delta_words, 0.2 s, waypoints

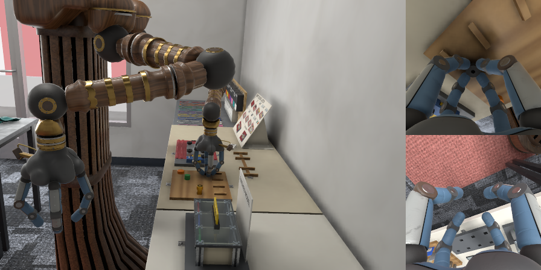R -326 446 728, 0 100 0, 93 0 37, 60, tips 0 -40 179, 40 0 179, 0 40 179, -40 0 179. L 56 611 1449, 0 100 0, 12 0 -99, 24, tips 0 21 179, 22 0 179, 0 -23 179, -22 0 179. Base. Camera 644, 2 29 96, 100 -5 0

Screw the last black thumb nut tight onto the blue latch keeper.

R right 0 tipaway 0 open 1t500500500i500500501m500500501r500500501 L right 1 up 3 tipaway 0 close 16t500489495i483500492m500517492r514500493 B500500500
